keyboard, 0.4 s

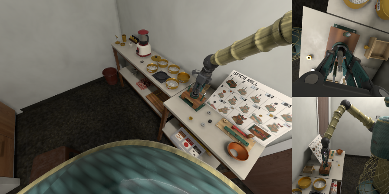R 380 593 569, 0 100 1, 81 0 58, 24. Camera 729, 0 77 64, 100 0 0

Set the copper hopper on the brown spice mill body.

> d7 r34 s19 z40
